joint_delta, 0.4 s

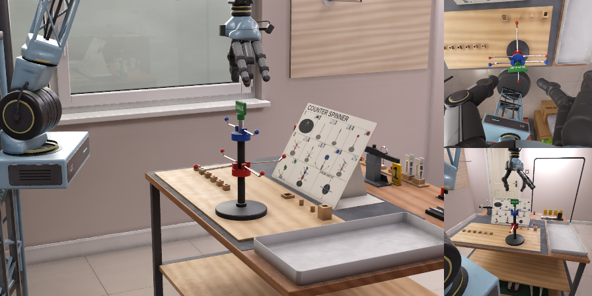R joints 13 16 33 98 -9 70 95, 645 149 427, 0 0 -100, 29 -96 0, 79, tips 0 -52 176, 30 125 157, 0 50 178, -30 124 157. Torso joints 479. Base. Camera 564 -1870 702, 1 97 -24, 100 -1 -1

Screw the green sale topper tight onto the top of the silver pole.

done
